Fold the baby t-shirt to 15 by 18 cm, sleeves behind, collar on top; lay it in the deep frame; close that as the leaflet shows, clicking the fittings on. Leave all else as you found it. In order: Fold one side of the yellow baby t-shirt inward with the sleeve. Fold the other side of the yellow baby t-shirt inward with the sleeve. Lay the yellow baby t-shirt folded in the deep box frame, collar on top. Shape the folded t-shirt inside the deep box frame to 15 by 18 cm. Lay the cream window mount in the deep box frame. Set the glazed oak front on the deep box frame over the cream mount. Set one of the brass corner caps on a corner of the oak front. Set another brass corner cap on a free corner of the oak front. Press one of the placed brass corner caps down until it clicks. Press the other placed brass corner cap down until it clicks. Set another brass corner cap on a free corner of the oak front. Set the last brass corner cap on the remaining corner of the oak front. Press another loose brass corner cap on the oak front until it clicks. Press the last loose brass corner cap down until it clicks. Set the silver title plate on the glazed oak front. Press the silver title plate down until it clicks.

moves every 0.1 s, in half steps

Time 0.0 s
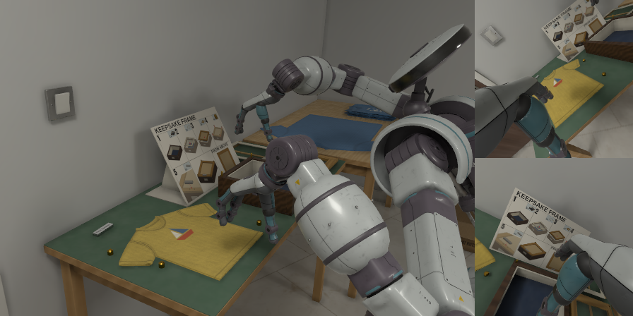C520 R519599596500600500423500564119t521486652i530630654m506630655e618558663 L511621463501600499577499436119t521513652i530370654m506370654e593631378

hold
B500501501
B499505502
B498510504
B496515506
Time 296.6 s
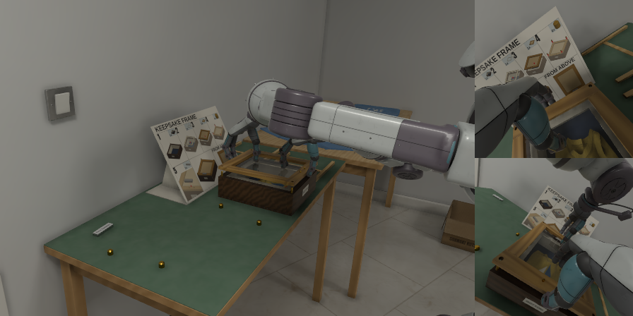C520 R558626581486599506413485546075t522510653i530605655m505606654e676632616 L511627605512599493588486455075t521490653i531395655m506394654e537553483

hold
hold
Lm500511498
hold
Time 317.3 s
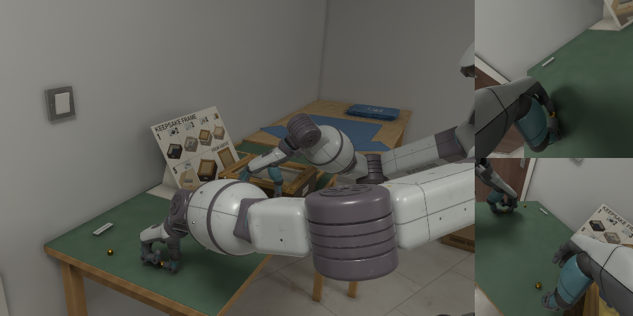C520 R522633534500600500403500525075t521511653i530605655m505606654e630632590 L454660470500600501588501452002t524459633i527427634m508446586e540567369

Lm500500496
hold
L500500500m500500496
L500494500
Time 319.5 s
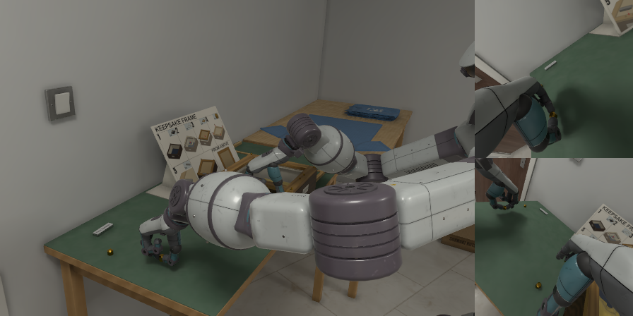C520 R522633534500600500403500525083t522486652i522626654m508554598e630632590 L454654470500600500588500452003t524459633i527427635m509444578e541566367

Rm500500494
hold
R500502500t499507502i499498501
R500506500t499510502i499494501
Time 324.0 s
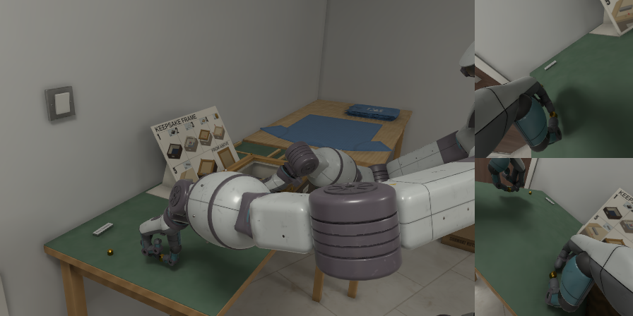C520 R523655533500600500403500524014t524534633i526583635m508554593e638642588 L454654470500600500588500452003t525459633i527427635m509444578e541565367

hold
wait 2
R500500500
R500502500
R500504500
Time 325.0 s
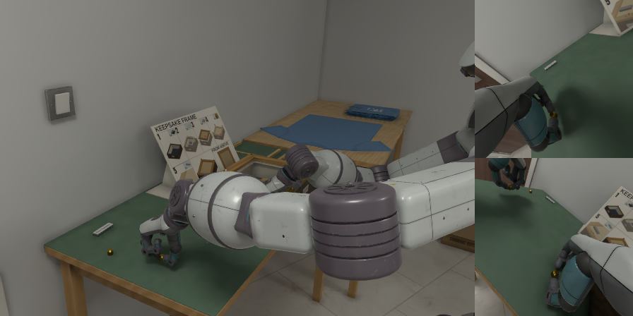C520 R523657533500600500403500524014t524534633i526583635m508554593e639643588 L454654470500600500588500452003t525459633i527427635m509444578e541565367

R500506500
R500504500
R500504500
R500506500
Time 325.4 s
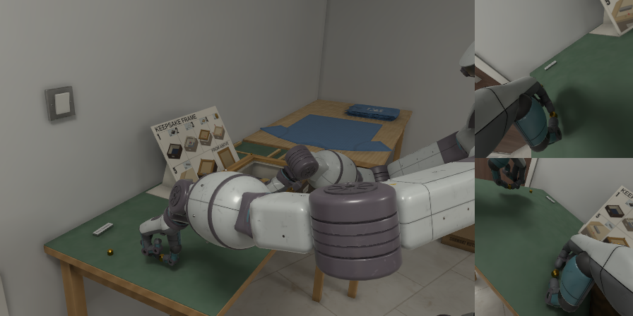C520 R523658533500600500403500524014t524534633i526583635m508554593e639643587 L454654470500600500588500452003t525459633i527427635m509444578e541565367

hold
R500500500i500500501
hold
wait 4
Rt500503500i500497500
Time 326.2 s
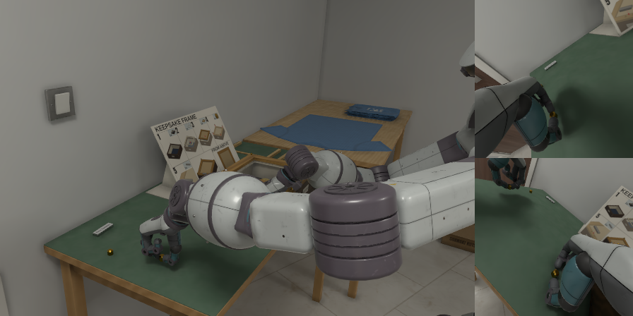C520 R523658533500600500403500524014t524534633i526582635m508554593e639643587 L454654470500600500588500452003t525459633i527427635m509444578e541565367

Rt500505500i500495500
R498502501
Ri500495500
Ri500495501
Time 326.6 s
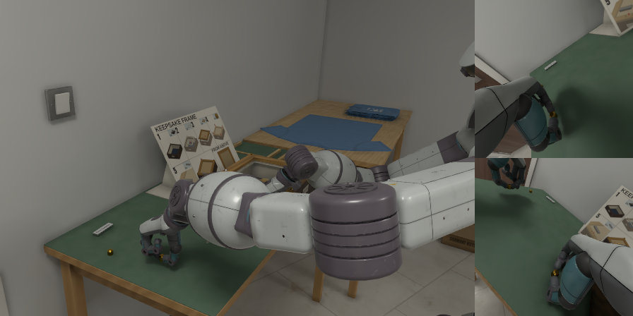C520 R523658533500600500403500524006t524539634i526577635m508554593e639643587 L454654470500600500588500452003t525459633i527427635m509444578e541565367

Rt500501500
Rt500502500i500495501
Rt500503500i501495500
Rt500500499i500499499
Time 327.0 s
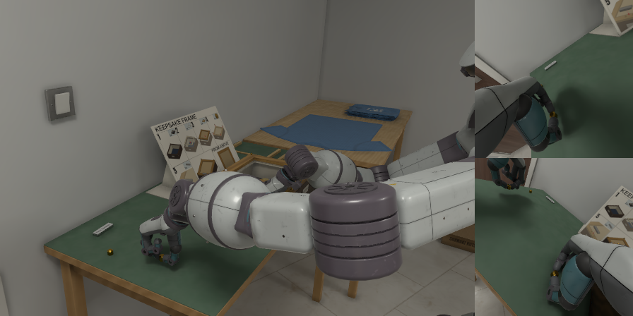C520 R523658533500600500403500524003t524540634i527572636m508554593e639643587 L454654470500600500588501452003t525459633i527427635m509444578e541565367

Rt500502498i500498498m500500499
Rt501504497i501497497m500499496
Ri501496498
Rt501505499m500500496
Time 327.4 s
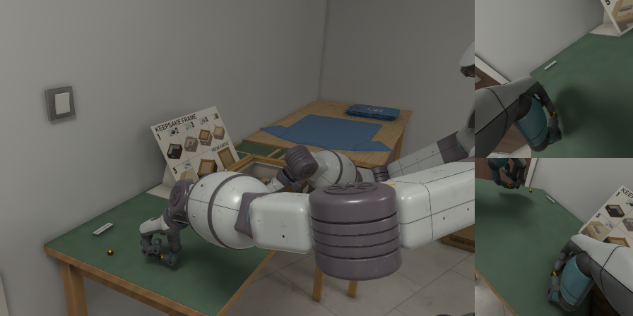C520 R523658533500600500403500524002t524540632i527572634m509553589e639643587 L454654470500600500588500452003t525459633i527427635m509444578e541565367

R500502500m500500496
Rm500500496
Ri500496499m500500496
Rm500500496
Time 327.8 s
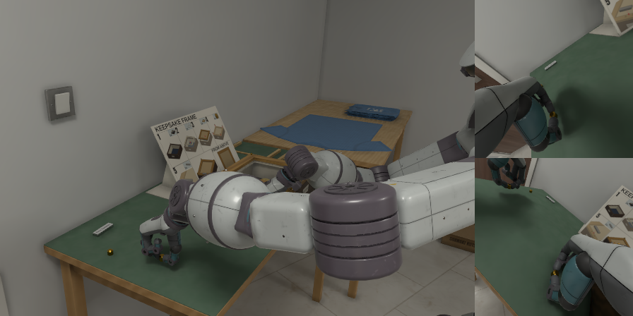C520 R523658533500600500403500524002t524541633i527572635m509554584e639643587 L454654470500600500588501452003t525459633i527427635m509444578e541565367

hold
Rm500500496
R500500500
R500494500
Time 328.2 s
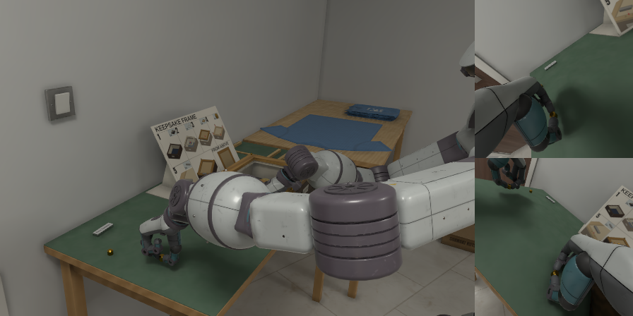C520 R523658533500600500403500524002t524541633i527572635m509554580e639643587 L454654470500600500588500452003t525459633i527427635m509444578e541565367

R500488500m500502498
R500482500
R500480500
R500480500
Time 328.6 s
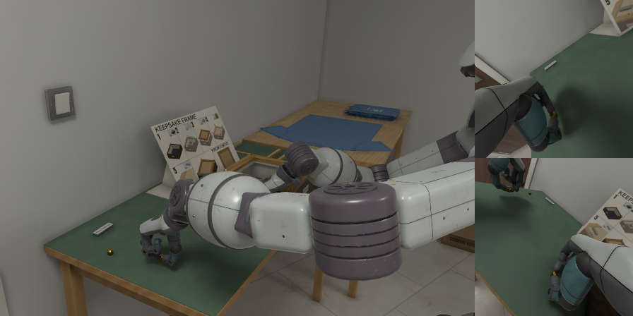C520 R523655533500600500403500524003t524541633i527572635m509556579e638642588 L454654470500600500588500452003t525459633i527427635m509444578e541565367

R500480500
hold
R500494500
hold
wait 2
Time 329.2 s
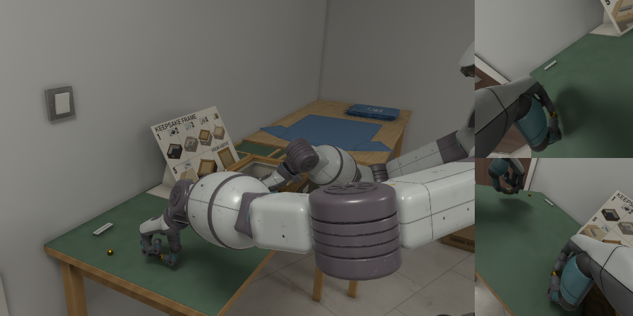C520 R523652533500600500403500524003t524541633i527572635m509556579e637641588 L454654470500600500588500452003t525459633i527427635m509444578e541565367

R501462502 L511468509500502500500
R501426502 L524436517500504500500
R504410502e466460511 L534420525500506500500
R511428502500500497500 L540434526499506498500
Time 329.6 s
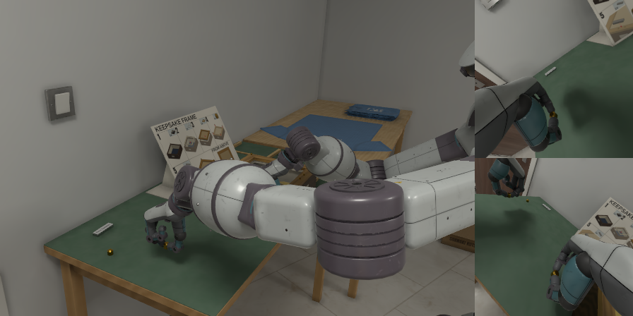C520 R523641533499600500403500524003t524541633i527572635m509556579e633637589 L458644473499600501586501450003t525459633i527427635m509444578e542563365

R513442508 L541444534499506498500e500478500
R516452516 L545452539499506498500
R524460524 L553458544499506498500
R535460532 L559460546500506500500
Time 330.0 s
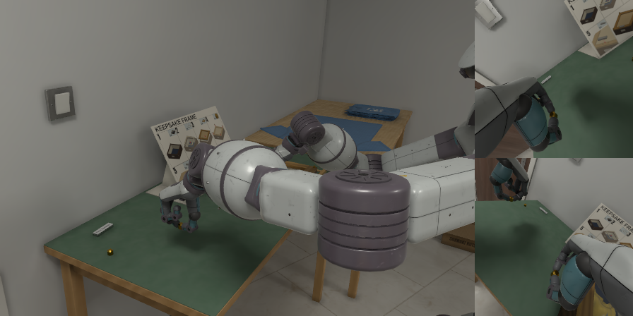C520 R527631536500600500403500524003t524541633i527572635m509556579e631633592 L467634480500600500584500446003t525459633i527427635m509444578e542560365

R541466537 L565464550500506500500
R544474542e537488535 L566470552500506500500e492484513
R542484546 L566480552499508498500
R541490547 L564484553
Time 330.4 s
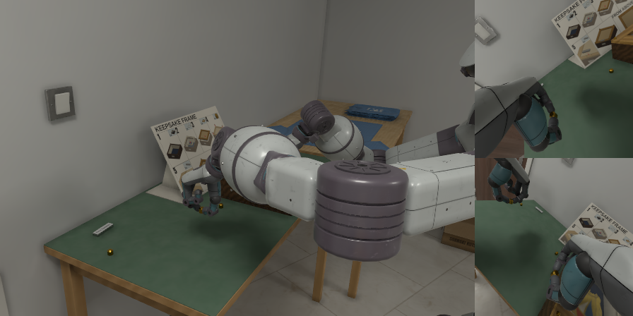C520 R534625543500600500403500524003t524541633i527572635m509556579e638630599 L478628489499600500582501443003t525459633i527427635m509444578e541557368

R541498547 L566494552500506497500t500495498
R540498550 L563494551502506499500e486490525
R542500553 L565496550500506500500
R546500558 L566494552500504500500
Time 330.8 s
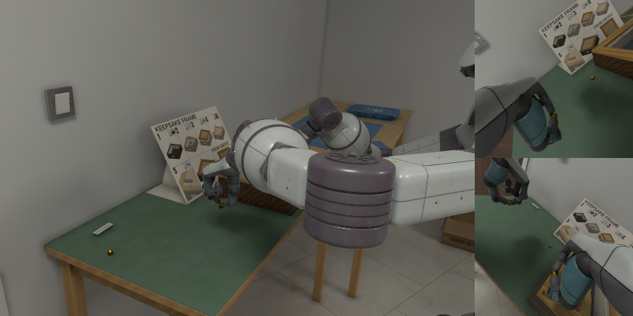C520 R543624554500600500403500524003t524541633i527572635m509556579e648631605 L493626501500600500579500439003t525459633i527427635m509444578e538556373

R548500561 L566494552499504498500
R549502563e571494538 L566496552499506498500
R548500564e571490538 L566498552
R548502564 L567500553500504500500
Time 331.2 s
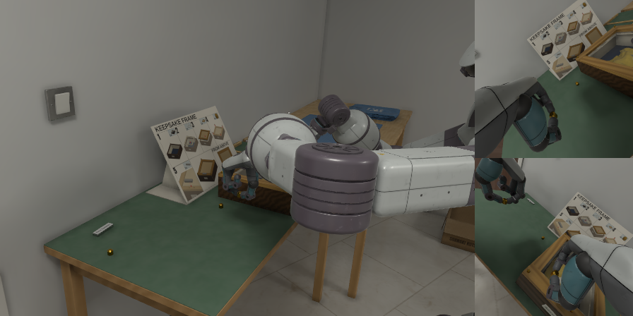C520 R552624566500600500403500524003t524541633i527572635m509556579e662630612 L505625510500600500578500437003t525459633i527427635m509444578e535555380

R547502563 L565500554502504499500e480488548
R545502564 L565498554502506499500
R544502562 L564496553499506498500
R541502559 L564500553499506498500
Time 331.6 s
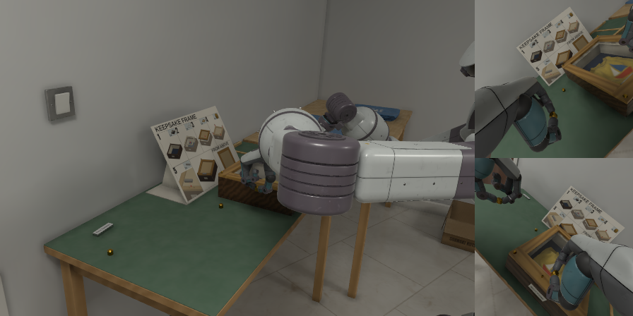C520 R562625578500600500403500524003t524541633i527572635m509556579e676629618 L518625521500600500576500435003t525459633i527427635m509444578e531553390

R539502556 L562502554e482492564
R536502555 L562504557500504500500
R534506552 L562504557
R533508550 L562508557500502500500
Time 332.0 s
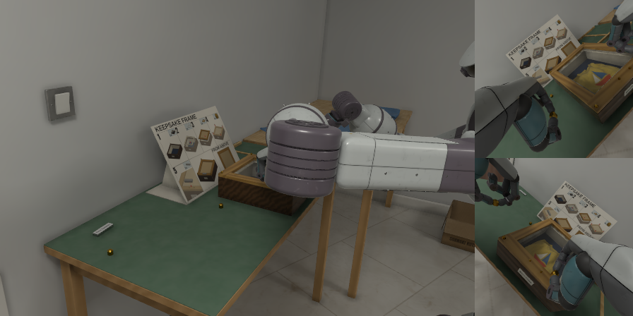C520 R570625591501600500403501524003t524541633i527572635m509556579e689626622 L532625534500600500574500432003t525459633i527427635m509444578e527553404

R532510549 L559512556500502500500e487498575
R532512549 L558516557500504500500e489498579
R532512549 L559516559e490504580
R530514543 L557520553502502499500e494510575
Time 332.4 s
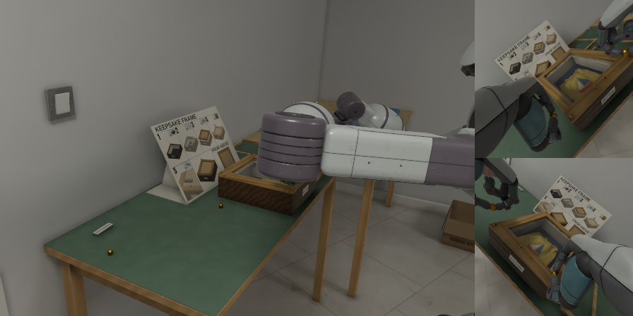C520 R577628601501600500403501524003t524541633i527572635m509556579e701624624 L544628545500600499572499431003t525459633i527427635m509444578e525553419

R518504529 L535508536e497506548
Re515492504
L502502499
hold
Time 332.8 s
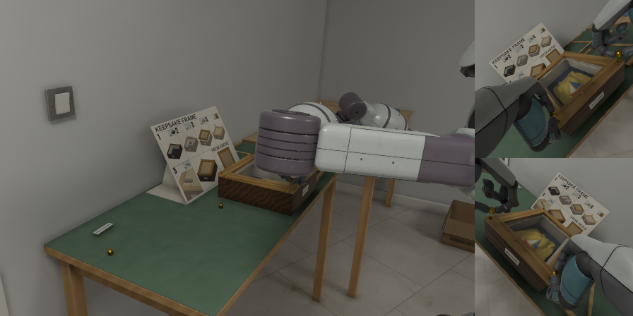C520 R579629605501600500403501524003t524541633i527572635m509556579e705622625 L549630550500600500572500431003t525459633i527427635m509444578e524553425

hold
hold
hold
hold
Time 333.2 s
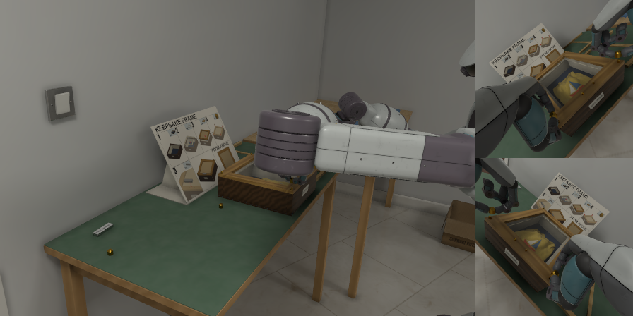C520 R579629604501600500403501524003t524541633i527572635m509556579e705622624 L549630550500600500572500431003t525459633i527427635m509444578e524554426

L499500498
hold
hold
R500504503 L500504500
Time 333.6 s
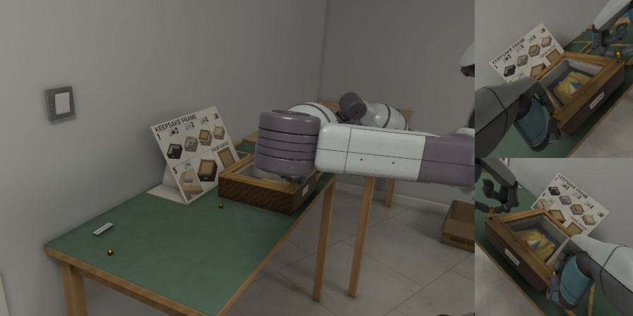C520 R579628604501600500403501524003t524541633i527572635m509556579e705622624 L549630550500600501572500431003t525459633i527427635m509444578e524554425

R500508503501500502500 L500508497500500503500
R501512502 L501510494
R501510502500500503500 L501510494
R501510502 L499510496
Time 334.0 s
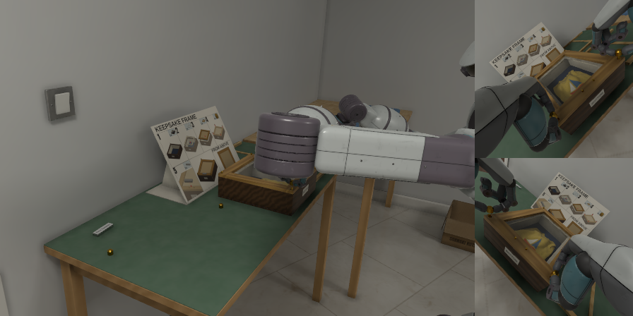C520 R579631605499600500403499524003t524541633i527572635m509556579e707623624 L549632549499600500572501431003t525459633i527427635m509444578e524555425

R500508503 L500510497501500502500
R501506502 L502508499
R500502500 L502504499
hold
hold
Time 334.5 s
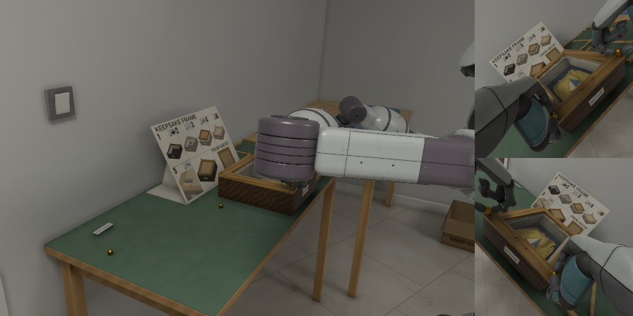C520 R579632605499600500403499524003t524541633i527572635m509556579e707623624 L549633549498600501572502431003t525459633i527427635m509444578e524556425

hold
hold
hold
hold
R501502502 L500502500
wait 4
L501502502
